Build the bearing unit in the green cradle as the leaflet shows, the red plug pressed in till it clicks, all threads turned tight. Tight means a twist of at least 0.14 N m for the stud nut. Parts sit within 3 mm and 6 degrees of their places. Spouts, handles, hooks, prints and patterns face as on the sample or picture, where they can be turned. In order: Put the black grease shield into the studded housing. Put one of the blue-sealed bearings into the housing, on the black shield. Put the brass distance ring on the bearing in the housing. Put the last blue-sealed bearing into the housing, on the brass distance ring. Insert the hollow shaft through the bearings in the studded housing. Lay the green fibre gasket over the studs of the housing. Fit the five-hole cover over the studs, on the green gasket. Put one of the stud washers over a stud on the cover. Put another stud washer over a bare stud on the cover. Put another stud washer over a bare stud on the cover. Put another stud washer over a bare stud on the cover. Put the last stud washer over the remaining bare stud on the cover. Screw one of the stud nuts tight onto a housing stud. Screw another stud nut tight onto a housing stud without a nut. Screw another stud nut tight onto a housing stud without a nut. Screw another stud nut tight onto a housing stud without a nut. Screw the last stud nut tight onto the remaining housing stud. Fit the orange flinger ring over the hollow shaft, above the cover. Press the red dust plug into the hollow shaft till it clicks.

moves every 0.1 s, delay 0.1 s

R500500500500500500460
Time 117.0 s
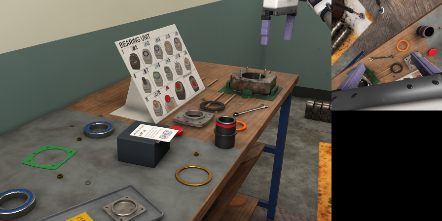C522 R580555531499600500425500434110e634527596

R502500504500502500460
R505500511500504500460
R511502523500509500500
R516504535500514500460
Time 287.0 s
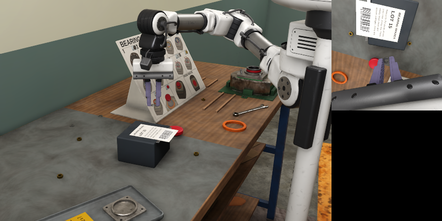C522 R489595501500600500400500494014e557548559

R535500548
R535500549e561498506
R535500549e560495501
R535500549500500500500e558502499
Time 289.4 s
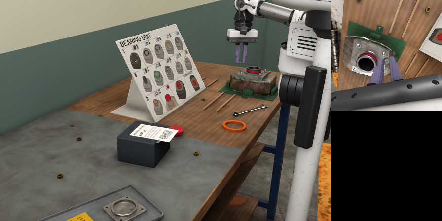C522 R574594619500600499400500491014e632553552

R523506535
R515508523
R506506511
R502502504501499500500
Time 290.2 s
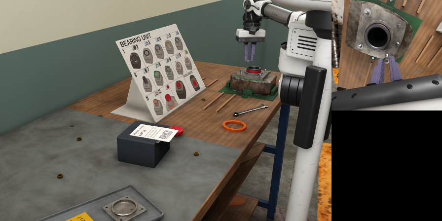C522 R585598634500600500400500490014e627555555

R499503502
R499505502500500499500
R499506501
R499506500
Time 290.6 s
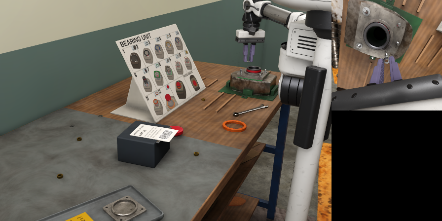C522 R584599634501600500400501490014e626555556

R500506500
R500506500
R500507500
R500507500
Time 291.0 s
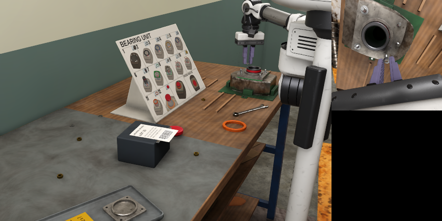C522 R584601634501600500401501490014e626556556

R501506500
R500505500
R500505500
R500504500
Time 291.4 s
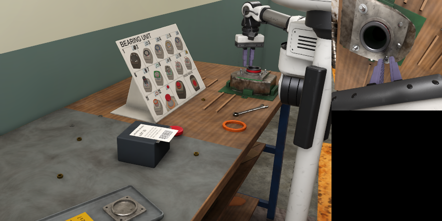C522 R584603634501600500401501490014e627558556

R500504500
R500504500
R500505500
R500504500
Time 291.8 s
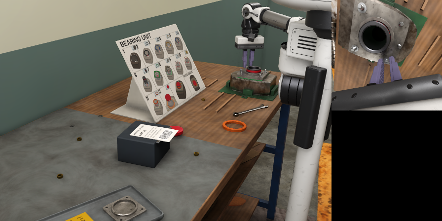C522 R584605635501600500401501490014e627559556

R500503500
R500504500
R500504500
R500504500
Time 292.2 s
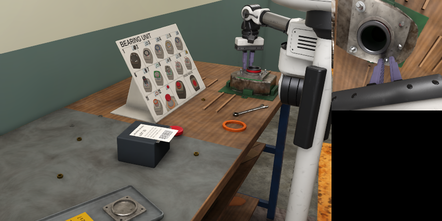C522 R584607635501600500401501490014e627559556

R500503500
R500504500
R500500500
hold
hold
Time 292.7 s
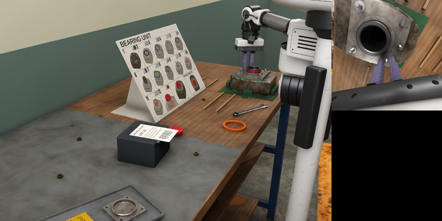C522 R584607635501600500401501490014e627560556

hold
hold
hold
R500500500500500500510
R500500500500500500507
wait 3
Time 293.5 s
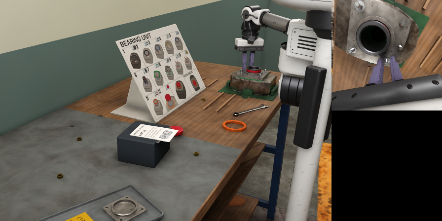C522 R584607635501600500401501490022e627559556

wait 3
R499492500
R498482499500501500500
R493469496501502500500
R486460491501503500505
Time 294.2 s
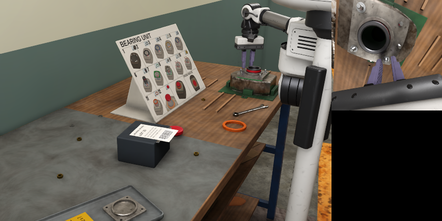C522 R584604634501600500400501490021e627558556

R478455485501504499500
R473454480500505499500
R471457474500506499500
R470460469501507499500
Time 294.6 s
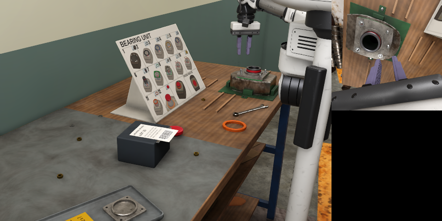C522 R576587629502600501400502496026e624549555

R471465464501507499500
R472468459501507499500
R473474455501507499500
R475479451500506499500
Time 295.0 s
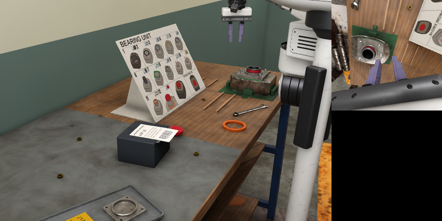C522 R565572615504600503400503506026e623540552

R476486449500506499500
R478490447500506499500
R480495445501507499500
R481498444501506500500
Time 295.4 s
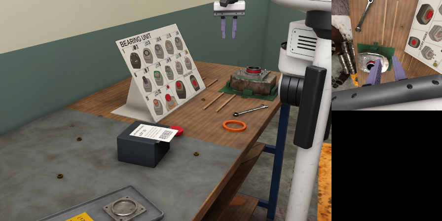C522 R555565595506600504401505514026e625534548

R480501444500506500500e502500499
R478501445500506500500e496501503
R474501447500506499500
R469500450501507499500
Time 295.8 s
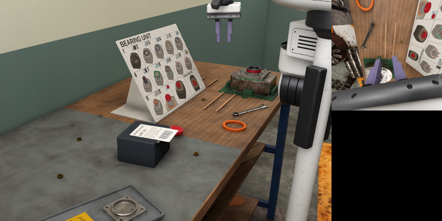C522 R547565573507600506403505523026e626531546

R463500455501507499500e471489508
R457501460501507500500e461494514
R451501468501507500500e452500519
R448500474501507500500e445499517
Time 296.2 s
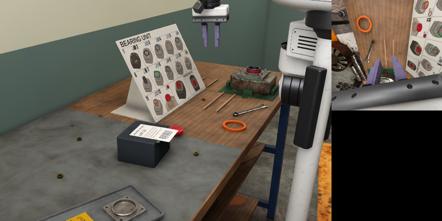C522 R533564555509599507406506532026e615527549

R445500482501507500500e441498512
R443500488501507500500e438503511
R441500494502506500500e437504507
R441500498502506500500e439501500
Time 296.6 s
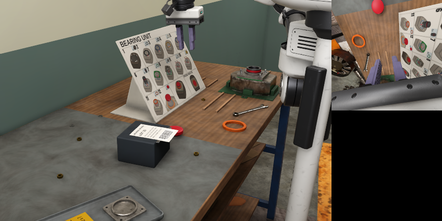C522 R511564546510599508409506542026e592527554

R441500501502506500500
R441499502502505500500
R441499502502505501500
R441500502502505501500
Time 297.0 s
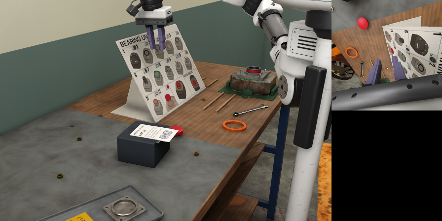C522 R487564546512599509413506549026e567527552

R441501503502506501500
R441504503502506500500
R442511504502507500500
R444519505503507501500
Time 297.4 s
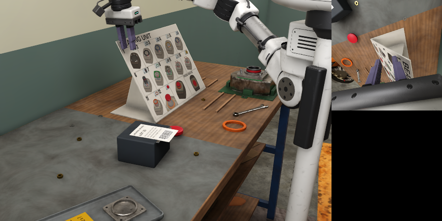C522 R461565546514599510418506557026e537531541

R449531506503507501500
R457539506503507500500
R468547506503508500500
R478553507503508501500
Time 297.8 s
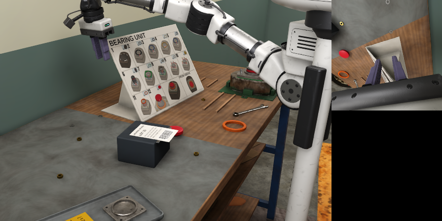C522 R443576547515598512424504565026e522539531

R488558508503507501500e493523505
R495559507502506500500
R501558506502506500500
R503554505501505500500
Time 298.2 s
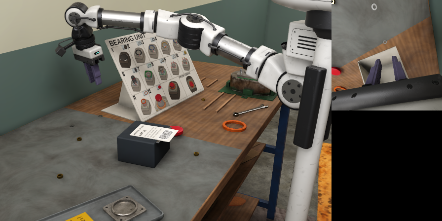C522 R437598549516598514431501572026e517549531

R504542504501504500500
R502528502501503501500
R501513501
hold
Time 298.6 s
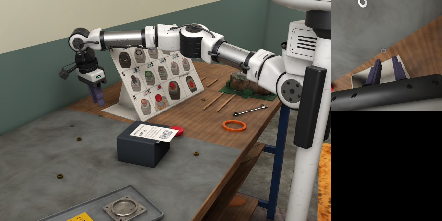C522 R438616551517597515435500576026e519556535

hold
R500500500
hold
R500501500
R501503499
R501506499500500499500
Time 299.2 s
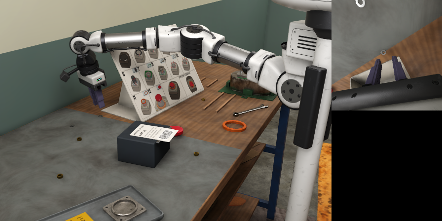C522 R439617551517598515435500576026e519556536

R501507499
R501506499
R501505500
R501506500
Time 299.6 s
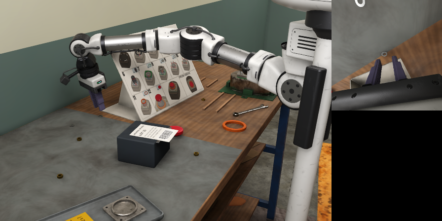C522 R439619550518597515435500576026e519558536

R501506500
R501506499
R501506499
R501507499
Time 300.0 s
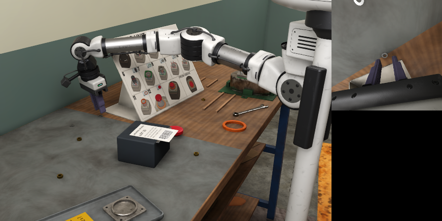C522 R439621550517597515435500576026e519558537

R501506500
R501504500
hold
R500501500
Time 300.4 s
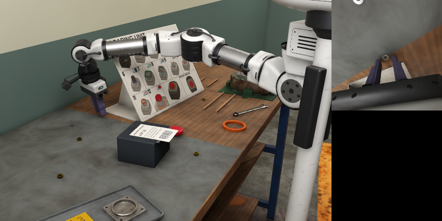C522 R440624550518597515435500576026e520559537

R501501500
R501502500
R501502501
R501502501
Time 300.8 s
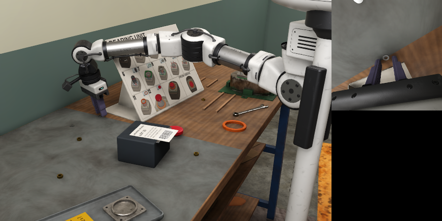C522 R440624550517597515435500576026e520559538

R501502501
R502502501
R502502501
R502502501
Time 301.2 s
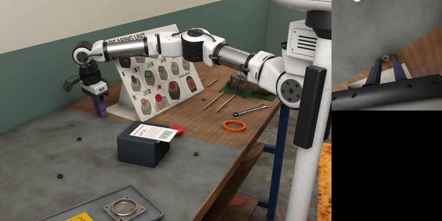C522 R441625550517597515435500576026e520560538

R501502500
R501502500
R501503500
R500500500
hold
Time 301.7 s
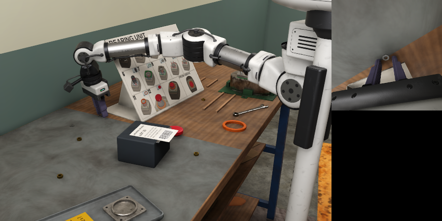C522 R441626551517597515435500576026e521560539

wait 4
R500501500
R500502500501500500485
hold
hold
hold
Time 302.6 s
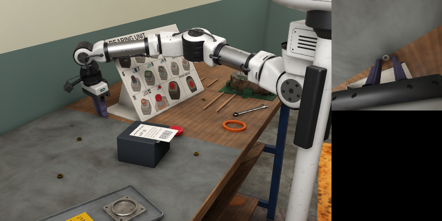C522 R441625551517597515435499576024e521560539

R499502501500500500500
hold
hold
hold
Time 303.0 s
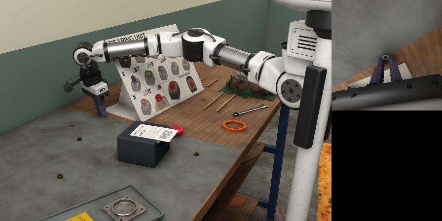C522 R441626551518597515435500576014e520560538

R500494500
R500484500
R499467499
R499455499500501500500
R497445497500502500500
